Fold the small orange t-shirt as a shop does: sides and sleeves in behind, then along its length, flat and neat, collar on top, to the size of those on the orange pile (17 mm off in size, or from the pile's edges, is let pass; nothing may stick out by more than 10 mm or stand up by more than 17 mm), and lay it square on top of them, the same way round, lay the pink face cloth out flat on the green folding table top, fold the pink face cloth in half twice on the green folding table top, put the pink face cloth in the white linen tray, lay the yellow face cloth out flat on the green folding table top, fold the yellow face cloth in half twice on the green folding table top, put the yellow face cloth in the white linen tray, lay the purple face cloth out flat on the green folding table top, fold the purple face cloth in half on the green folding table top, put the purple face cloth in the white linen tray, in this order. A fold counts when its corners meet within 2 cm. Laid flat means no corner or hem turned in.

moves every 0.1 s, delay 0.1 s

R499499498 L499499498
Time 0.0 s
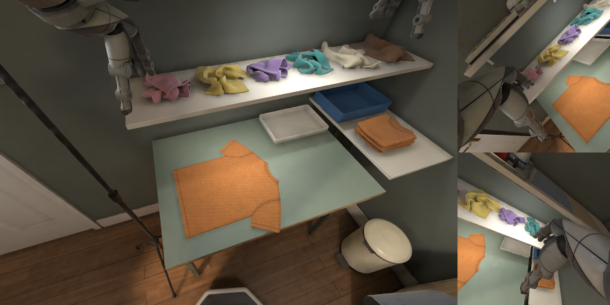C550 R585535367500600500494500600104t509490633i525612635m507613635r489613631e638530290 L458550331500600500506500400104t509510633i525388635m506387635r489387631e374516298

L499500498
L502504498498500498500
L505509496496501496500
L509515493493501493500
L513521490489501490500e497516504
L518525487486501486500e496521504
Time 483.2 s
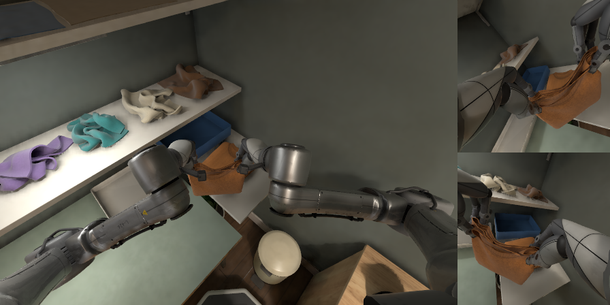C550 R507625342469594510489486598001t516539636i526555636m506557638r489551632e608611296 L471625340505599515495515401003t516464636i524445636m507444637r489448632e401629276

Rt503523492 Lt503479493
Rt503523492 Lt503479493 B501499499
Rt503523492 Lt503479493
Rt503523492 Lt503479493
Rt503523492 Lt503479493
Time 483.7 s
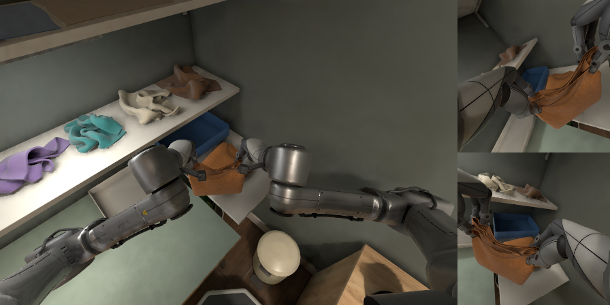C550 R507625342469594510489486598001t516539636i526555636m506557638r489551632e608611296 L471625340505599515495515401003t516464636i524445636m507444637r489448632e401629277

Rt503523492 Lt503479493
Rt503523492 Lt503479493
Rt503523492 Lt503479493
Rt503523492 Lt503479493
Rt503523492 Lt503479493
Rt503523492 Lt503479493
Rt503523492 Lt503479493
Rt503523492 Lt503479493
Rt503523492 Lt503479493
Rt503523492 Lt503479493
Rt503523492 Lt503479493
Rt503523492 Lt503479493
Rt503523492 Lt503479493
Rt503523492 Lt503479493
Rt503523492 Lt503479493
Rt503523492 Lt503479493
Rt503523492 Lt503479493
Rt503523492 Lt503479493
Rt503523492 Lt503479493
Rt503523492 Lt503479493
Rt503523492 Lt503479493
Rt503523492 Lt503479493
Rt503523492 Lt503479493
Rt503523492 Lt503479493
Rt503523492 Lt503479493
Rt503523492 Lt503479493
Rt503523492 Lt503479493
Rt503523492 Lt503479493
Rt503523492 Lt503479493
Rt503523492 Lt503479493
Rt503523492 Lt503479493
Rt503523492 Lt503479493
Rt503523492 Lt503479493
Rt503523492 Lt503479493
Rt503523492 Lt503479493
Rt503523492 Lt503479493
Rt503523492 Lt503479493
Rt503523492 Lt503479493
Rt503523492 Lt503479493
Rt503523492 Lt503479493
Rt503523492 Lt503479493
Rt503523492 Lt503479493
Rt503523492 Lt503479493
Rt503523492 Lt503479493
Rt503523492 Lt503479493
Rt503523492 Lt503479493
R501498500499501500500t503523492 L502498502499501501500t503479493
R503497503498503501500t503523492 L505497506497503503500t503479493
R506496505498505502500t503523492 L508496512495505505500t503479493
R508495507497507502500t503523492 L510495517494506507500t503479493
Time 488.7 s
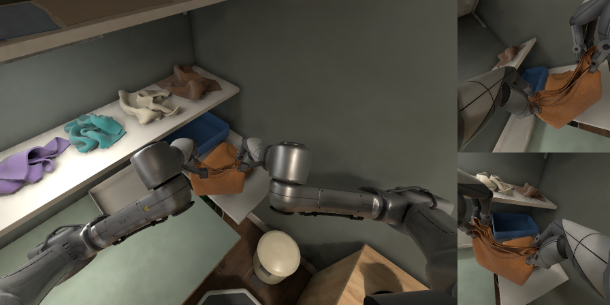C550 R508624343468594509491487599001t516539636i526555636m506556638r489551632e608611297 L472625342504599512493513401003t516464636i524445636m507444637r489448632e403628280

R507495507496508502500t503523493 L510494518493507508500t503479493
R505496506496509502500t503523493 L509495518493508508500t503479493
R503497503498507502500t503523492 L505496513495506505500t503479493
Rt503523492 Lt503479493
Rt503523492 Lt503479493
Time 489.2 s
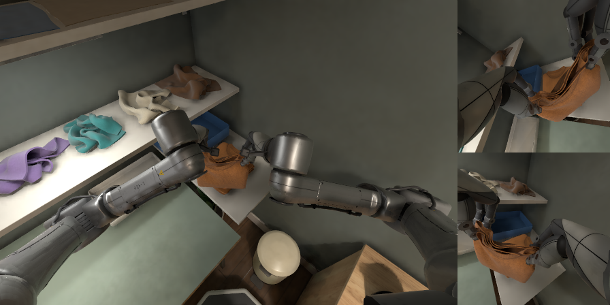C550 R511623346465593508505493600001t516539636i526555636m506556638r489551632e607612296 L476623350491600501480499402003t516464636i524445636m507444637r489448632e408620293

Rt503523492 Lt503479493
Rt503523492 L500499499t503479493
Rt503523492 Lt503479493
Rt503523492 Lt503479493
Rt503523492 Lt503479493
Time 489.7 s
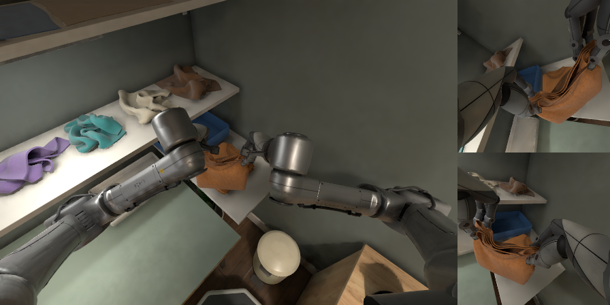C550 R511623346465593508506493600001t516539636i526555636m506556638r489551632e607612297 L476622351491600501480499402003t516464636i524445636m507444637r489448632e408620294

Rt503523492 Lt503479493
Rt503523493 Lt503479493
Rt503523493 Lt503479493
Rt503523492 Lt503479493
Rt503523492 Lt503479493
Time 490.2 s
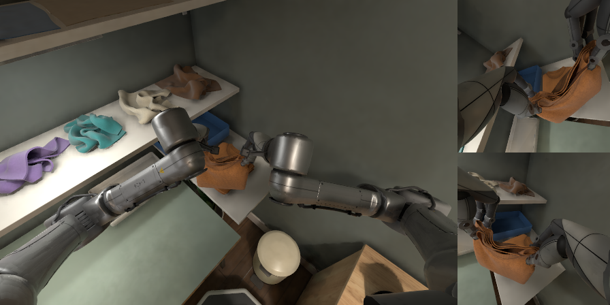C550 R511623346465593508505493600001t516539636i526555636m506556638r489551632e607612297 L476622351491600501480499402003t516464636i524445636m507444637r489448632e408620294

Rt503523492 Lt503479493
Rt503523492 Lt503479493
Rt503523492 Lt503479493
R500498500499502500500t503523492 L501499503499503502500t503479493
R501498502498506501500t503523492 L503499510497506504500t503479493
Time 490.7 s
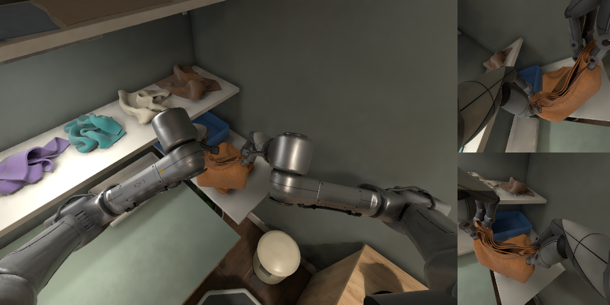C550 R511623346465593508505493600001t516539636i526555636m506556638r489551632e607612297 L476622351491600501480499402003t516464636i524445636m507444637r489448632e408620294

R501498503498508502500t503523493 L503498516496508505500t503479493
R501499502498509503500t503523493 L502498517497509505500t503479493
R499499501498510502500t503523492 L500499515498509505500t503479493
R498499500499510502500t503523492 L499499513499509504500t503479493
R496499500500509502500t503523492e488505504 L497499513501510503500t503479493
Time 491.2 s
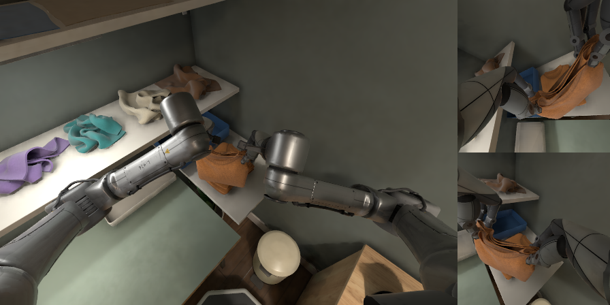C550 R512622348463592509518497598001t516539636i526555636m506556638r489551632e602615297 L477622358483599497468492406003t516464636i524445636m507444637r489448632e409613301

R494501501499510501500t503523493e485505505 L495500513501510502500t503479493
R494501501499508501500t503523493e485505504 L495501510501508501500t503479493
Rt503523493 Lt503479493
Rt503523492 Lt503479493
R501499498t503523492 Lt503479493
